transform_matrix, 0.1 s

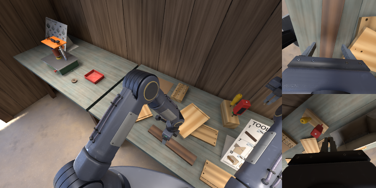R 582 -532 305, 0 1 -100, -73 -68 -1, 6. L 407 -79 57, 0 0 -100, 90 -44 0, 87. Base. Head 12 49. Camera 47 12 840, 64 14 -76, 21 -98 0
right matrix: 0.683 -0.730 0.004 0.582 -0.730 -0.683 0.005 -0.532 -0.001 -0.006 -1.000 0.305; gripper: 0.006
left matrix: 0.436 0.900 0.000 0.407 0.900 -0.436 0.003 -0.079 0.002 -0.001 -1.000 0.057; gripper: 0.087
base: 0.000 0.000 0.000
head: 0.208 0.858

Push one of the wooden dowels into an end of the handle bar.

right matrix: 0.684 -0.730 0.001 0.583 -0.730 -0.684 0.003 -0.531 -0.002 -0.003 -1.000 0.304; gripper: 0.000
left matrix: 0.436 0.900 -0.002 0.407 0.900 -0.436 0.002 -0.079 0.001 -0.002 -1.000 0.057
base: -0.016 -0.002 -0.048
